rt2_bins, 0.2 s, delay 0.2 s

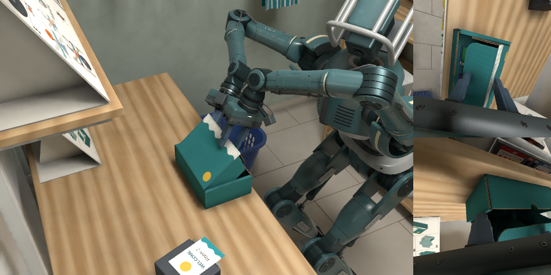R 494 -126 946, 68 41 -61, -55 83 -6, 0. L 503 29 1007, 45 3 -89, 89 0 45, 45. Base. Camera 946 902 1840, -30 -71 -64, -92 40 -2

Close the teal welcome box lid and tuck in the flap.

0 128 128 128 128 128 128 254 123 128 117 129 97 126 173 128 128 128
